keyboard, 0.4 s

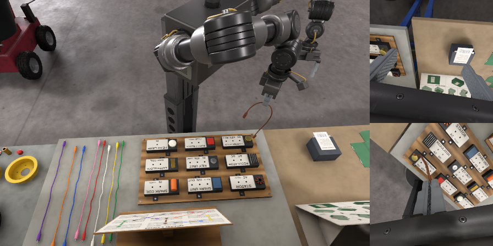R 302 597 566, 0 100 0, -48 0 -87, 2. L 585 733 892, -4 94 -34, 99 0 -12, 110. Base. Camera 1032, 0 79 62, 100 0 0

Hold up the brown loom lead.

R> a64 r3 s17 x2
